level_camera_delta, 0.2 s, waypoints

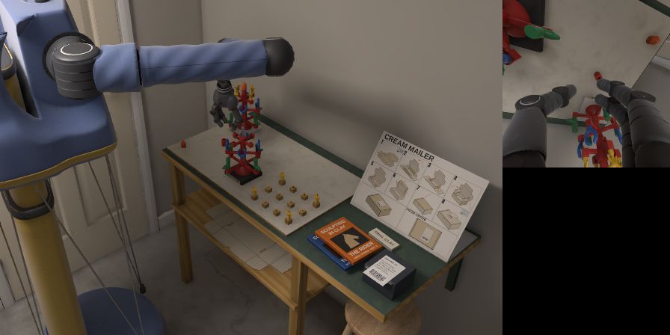R -102 1146 1984, 4 98 21, -81 -9 58, 33, tips 0 -29 177, 15 27 178, -15 27 178. Base. Camera 1300, 0 57 82, 100 1 0

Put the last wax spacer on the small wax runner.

R486538533489509499501t500501500i500501500m500501500 B500500500
